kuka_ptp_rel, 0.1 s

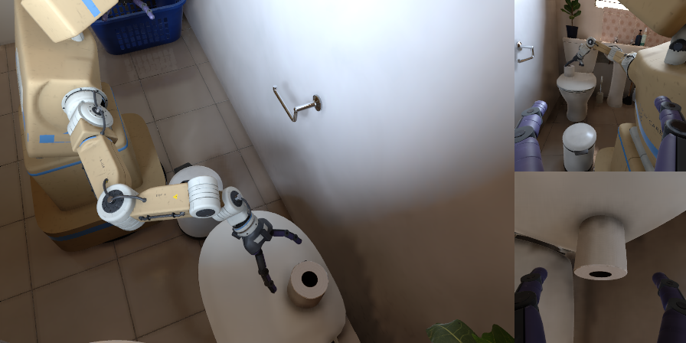R joints 74 89 -31 75 -67 -30 25, 460 -790 579, 45 -57 -69, 79 61 1, 126, tips 0 -73 147, 0 73 147. L joints 61 65 -7 143 -32 37 -160, 304 113 752, -9 -99 -7, -99 8 15, 126, tips 0 75 146, 0 -74 147. Torso joints 24. Camera 234 -1079 1537, 24 50 -83, 92 -39 2

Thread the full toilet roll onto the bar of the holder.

R: PTP_REL {A1 -0.04, A2 -0.61, A3 -0.07, A4 -1.09, A5 0.78, A6 -0.12, A7 -1.05}
R: SET_thumb({thumb_x 0.0, thumb_y 2.0, thumb_z -0.5})
R: SET_index({index_x 0.0, index_y -2.3, index_z -0.1})
L: PTP_REL {A1 0.06, A2 -0.03, A3 -0.04, A4 -0.02, A5 -0.03, A6 -0.01, A7 0.00}
